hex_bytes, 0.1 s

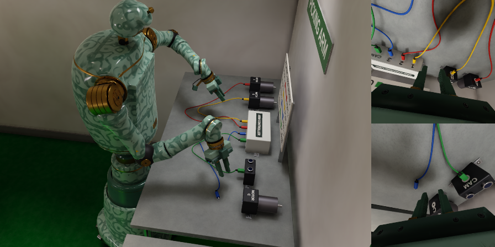R 147 1040 1002, 28 92 -27, 77 -5 63, 27. L 178 995 1489, 56 83 -3, 4 1 100, 30. Base. Camera 1932, -1 62 79, 100 1 0

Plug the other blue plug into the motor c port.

7F37728418BD7A8923C1B800800800800800800BAB800800800
